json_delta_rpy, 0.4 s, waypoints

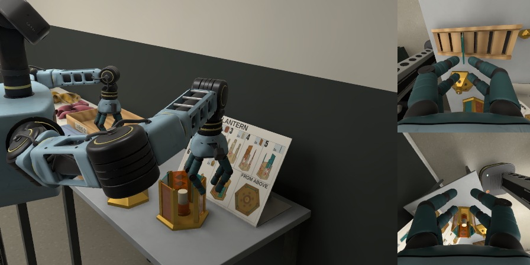R 427 -291 271, 0 0 -100, -98 18 0, 22, tips 18 -19 131, 19 20 131, -19 19 131, -19 -19 131. L 341 396 182, -9 -3 -100, 98 20 -10, 14, tips 18 15 130, 19 -15 131, -19 -15 131, -19 15 131. Base. Camera 61 -1004 704, 40 84 -35, 90 -43 1

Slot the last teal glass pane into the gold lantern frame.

{"right": {"position": {"x": 0.2, "y": -0.1, "z": -0.1}, "thumb": {"thumb_x": -0.3, "thumb_y": -0.5, "thumb_z": -0.3}, "index": {"index_x": 0.0, "index_y": 0.2, "index_z": 0.1}, "middle": {"middle_x": 0.0, "middle_y": -0.1, "middle_z": -0.1}, "ring": {"ring_x": 0.0, "ring_y": -0.9, "ring_z": 0.3}}, "left": {"position": {"x": -6.3, "y": 22.2, "z": -2.9}, "rotation": {"roll": 0.6, "pitch": 0.5, "yaw": 3.3}, "thumb": {"thumb_x": 0.0, "thumb_y": -0.4, "thumb_z": 0.0}, "index": {"index_x": 0.0, "index_y": 0.1, "index_z": 0.0}, "middle": {"middle_x": 0.0, "middle_y": 0.1, "middle_z": 0.0}, "ring": {"ring_x": 0.0, "ring_y": -0.3, "ring_z": 0.0}}, "base": {"forward": 0.1, "left": -0.1, "turn_left": 0.0}}
